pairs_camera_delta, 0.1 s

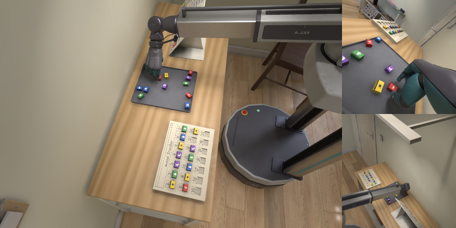R -63 -196 1041, -1 49 87, -14 86 -49, 14, tips 15 25 122, 15 70 123, 6 37 87, -9 32 78, -19 32 71. Base. Camera 855, 1 -49 -87

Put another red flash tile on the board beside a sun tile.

position x=+0 y=+3 z=+4 rotation rx=+0.0 ry=+0.0 rz=+0.1 grip=+1 thumb thumb_x=+0 thumb_y=+0 thumb_z=+0 index index_x=+0 index_y=+1 index_z=+0 middle middle_x=+0 middle_y=-1 middle_z=+0 ring ring_x=+0 ring_y=+0 ring_z=+0 little little_x=+1 little_y=+0 little_z=+0 | base forward=+0 left=+0 turn_left=+0.0
